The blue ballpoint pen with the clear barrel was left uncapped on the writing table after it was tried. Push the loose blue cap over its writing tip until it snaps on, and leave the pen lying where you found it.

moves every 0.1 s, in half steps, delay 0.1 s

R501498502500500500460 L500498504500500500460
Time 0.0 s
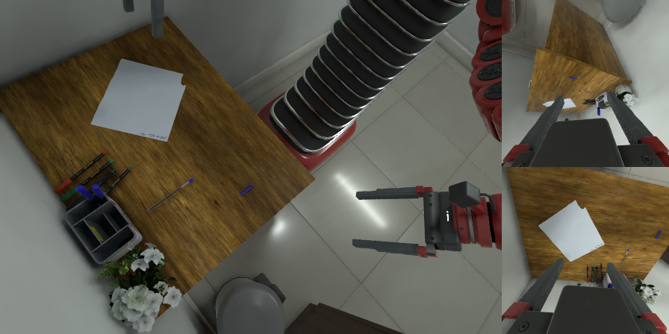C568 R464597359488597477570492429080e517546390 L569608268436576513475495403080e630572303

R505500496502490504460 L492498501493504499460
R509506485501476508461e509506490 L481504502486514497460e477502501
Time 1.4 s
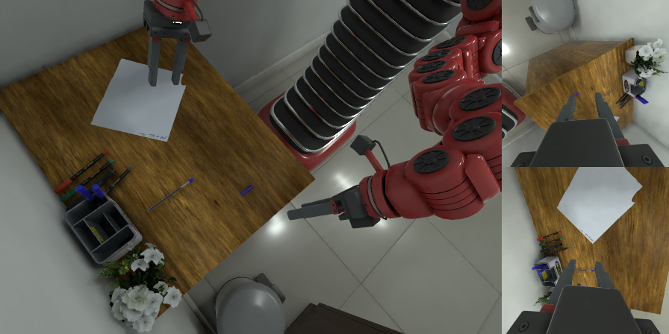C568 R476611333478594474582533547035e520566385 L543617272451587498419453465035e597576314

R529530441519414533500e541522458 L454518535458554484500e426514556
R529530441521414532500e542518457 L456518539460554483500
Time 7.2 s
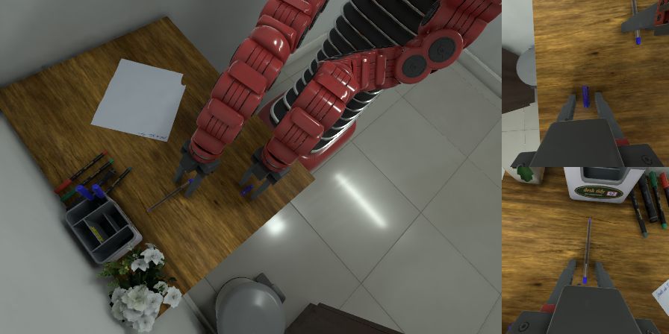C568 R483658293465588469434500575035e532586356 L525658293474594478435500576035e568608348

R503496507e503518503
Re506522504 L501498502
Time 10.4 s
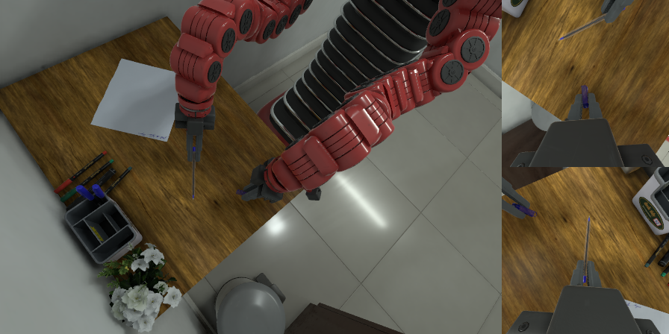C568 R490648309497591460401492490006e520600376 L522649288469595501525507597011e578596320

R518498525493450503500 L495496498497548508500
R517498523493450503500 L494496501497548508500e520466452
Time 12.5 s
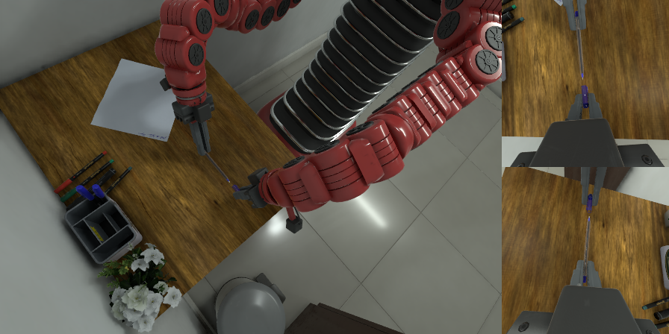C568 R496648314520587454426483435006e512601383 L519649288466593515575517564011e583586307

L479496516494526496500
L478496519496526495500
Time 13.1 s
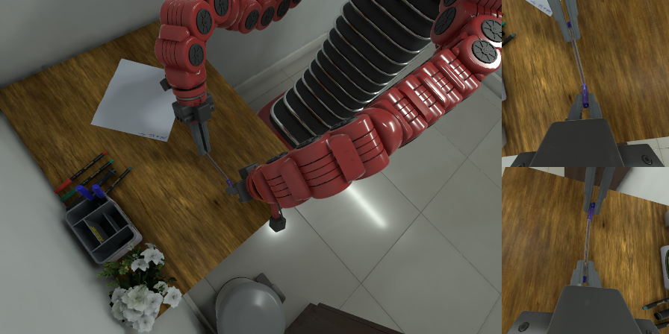C568 R496648314519587454425483436006e512601383 L514649292471594518584516551011e575581307

R503498501 L500498509501498502500
L505500511501494502500
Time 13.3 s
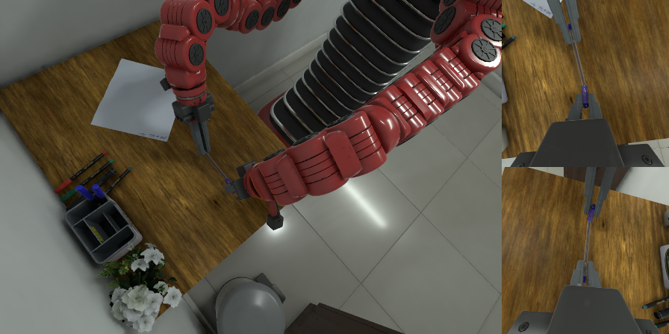C568 R496648314519587454425483436006e512601383 L513649292471594518584516551011e575580307

L507500512502488504500
L507500512503480503500
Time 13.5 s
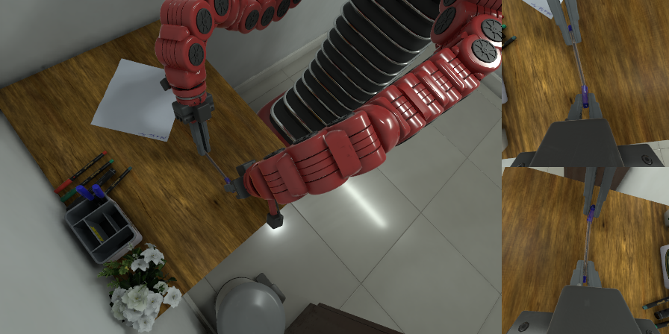C568 R496649314520587454425483436006e512601383 L513649293470594517584517552011e576581307

L503498507503478503500
L499498507503480503500
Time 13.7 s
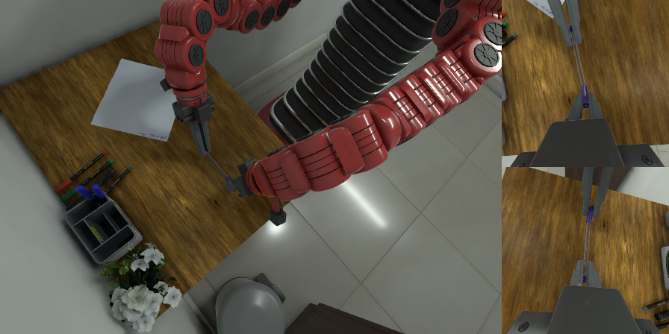C568 R496649314520587455426483435006e512601383 L514649293469594516581517556011e578583308

L498498505503486501500e503498503
R501498502
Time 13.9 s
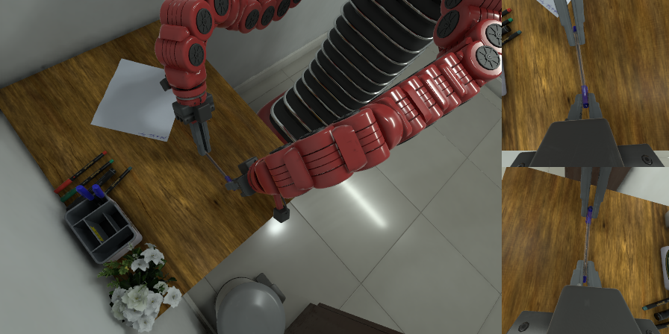C568 R496648314520587455426483435006e512601383 L514649294467593515577517561011e579584309

hold
hold
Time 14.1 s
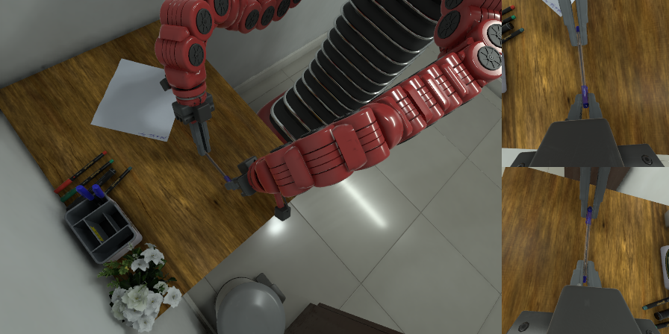C568 R496649314520587455425483436006e512601383 L513649294466593515575517564011e580583309

hold
L493496510
L488496518
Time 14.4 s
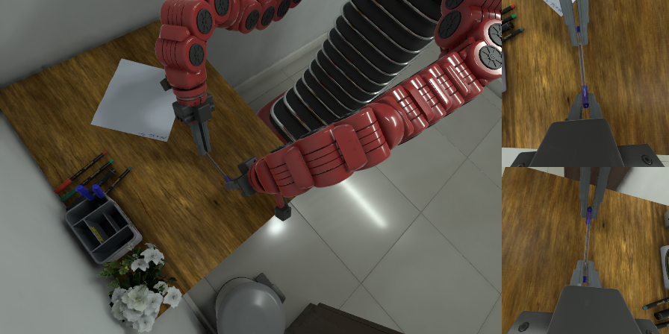C568 R496649314520587454425483436006e512601383 L513649294466593515575517564011e580583309

L481496526
L479496531
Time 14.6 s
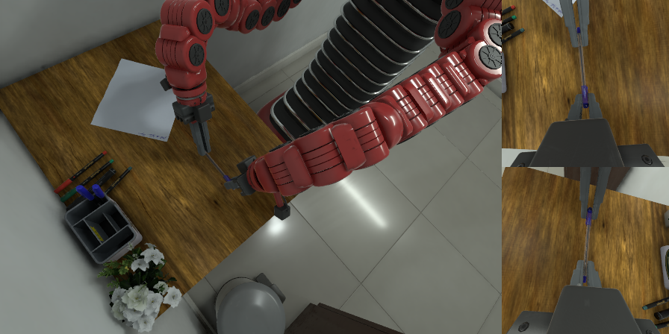C568 R496649314519587454425483436006e512601383 L513649295467593515575517564011e579583310

L477494532
L476494535
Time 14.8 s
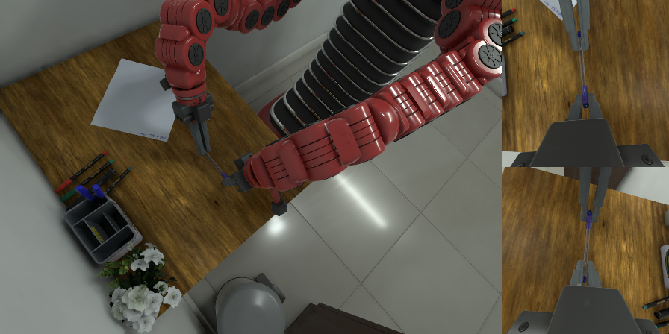C568 R496649314519587455425483436006e512601383 L511649296467593514575517564011e578583311

L481494530
hold
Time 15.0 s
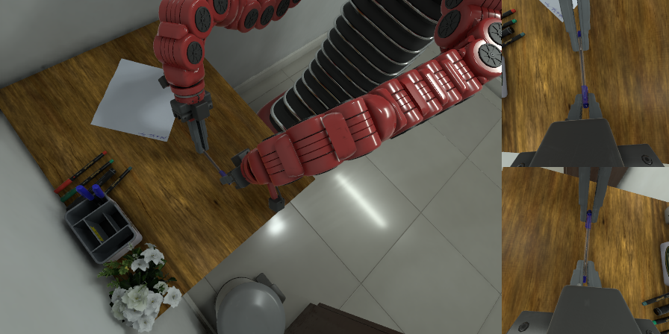C568 R494649315518588456425483436006e511601384 L510649298468594513575517565011e576582312

L497496512
L505498502
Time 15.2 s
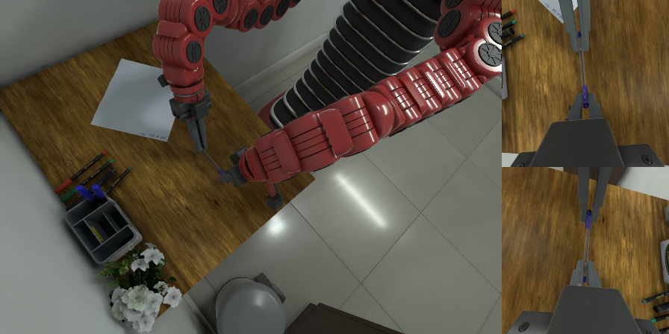C568 R494649316518588456425483436006e511601384 L509649298468594513575517565011e576582312

L506498499
hold
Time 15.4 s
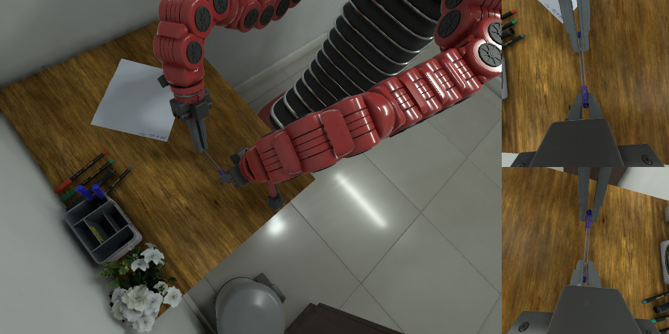C568 R495649315518588456425483436006e511601384 L510649298467594513575517564011e577582312

R510496493497498499500
hold
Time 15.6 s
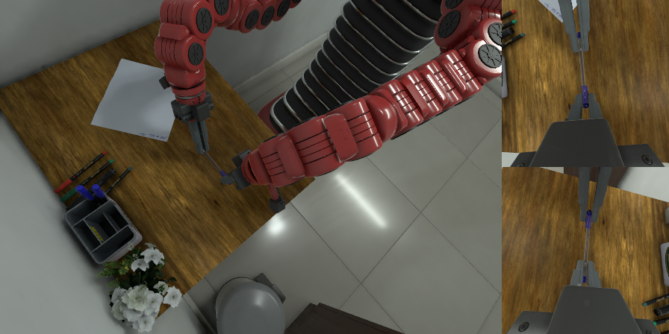C568 R495649315518588455425483436006e512601383 L511649297467593514575517564011e577582311

hold
L497498508
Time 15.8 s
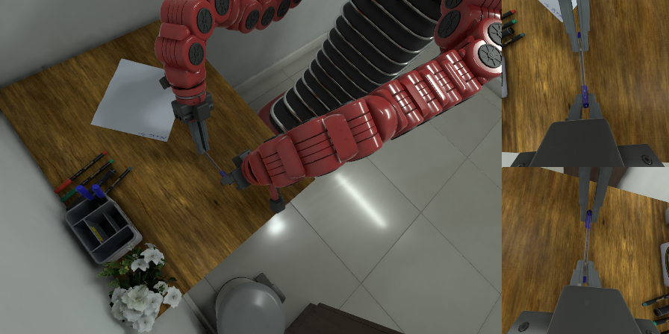C568 R495649315518588455425483436006e512601383 L511649297467593514575517564011e577582311

L500498504
L504500500
L507498495
L509496492
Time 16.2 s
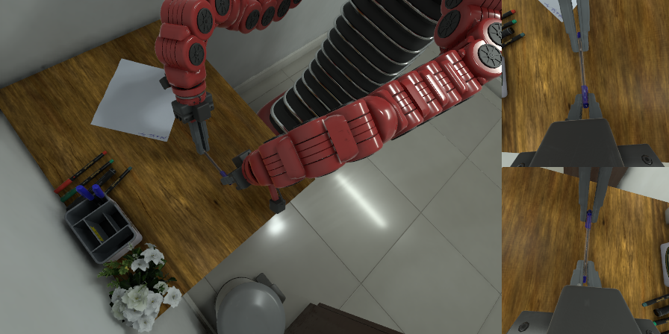C568 R496649314518588455425483436006e512601383 L511649297467593514575517564011e578583311

L509498492
L507502497
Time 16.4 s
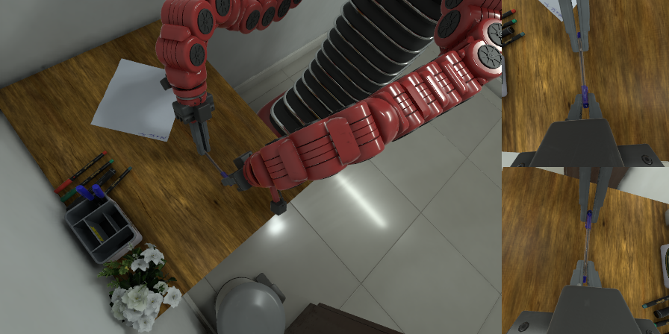C568 R496649314519587455425483436006e512601383 L511649296467593515575517564011e578583310

hold
L504500498
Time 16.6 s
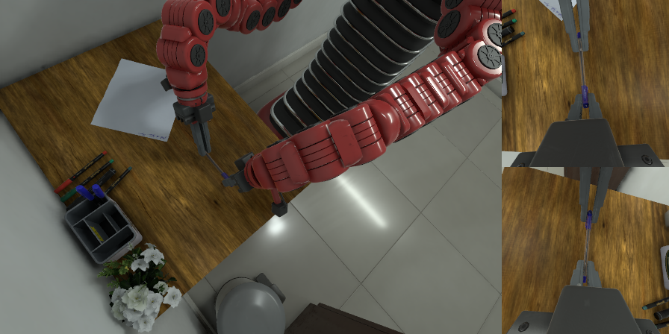C568 R497649314519587455425483436006e512601383 L512649296466593515575517564011e578583310

hold
hold
L504498498
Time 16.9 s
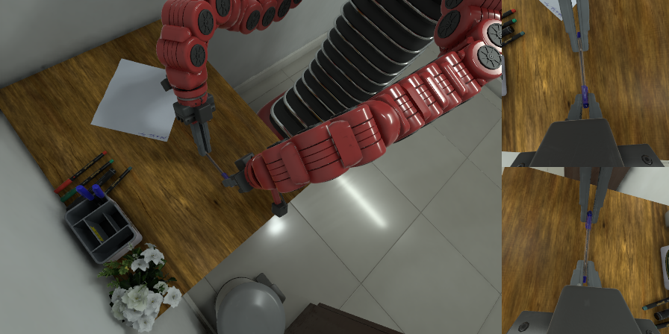C568 R497649313519587455425483436006e512601383 L512649296466593515575517564011e578583310

hold
hold
L504498498498500501525
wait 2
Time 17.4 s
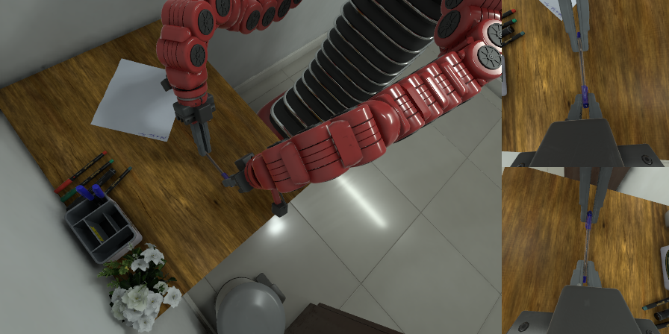C568 R497649314519587455426483436006e512601383 L512649296466593515575517564016e579583310

hold
hold
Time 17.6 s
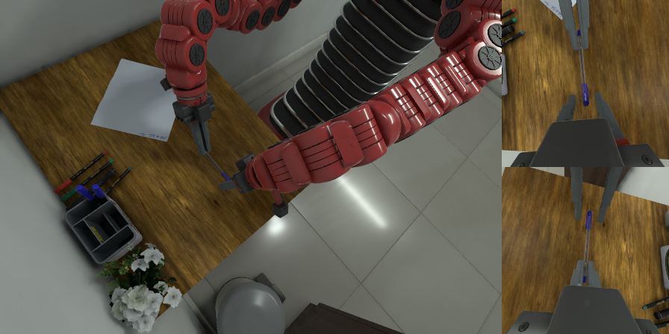C568 R496648314519587455426483435006e512601383 L512649295466593515575518564036e579584310

hold
R501498502500502500500 L504490500
R499498503502504499500 L510480498
R495498504504512498500 L526468489
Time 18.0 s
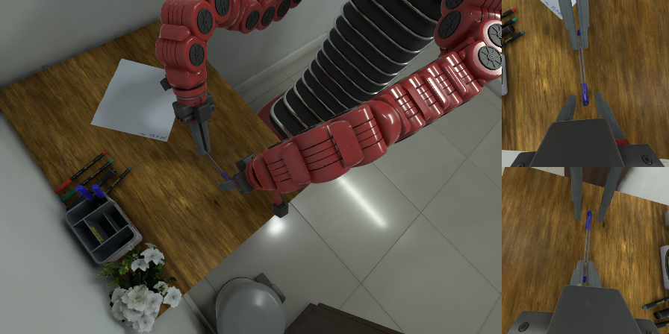C568 R496648314519587455425483436006e512601383 L512649295466593515575517564036e579583310

R493496503505520498500 L543458479
R492496501507530497500 L556458469
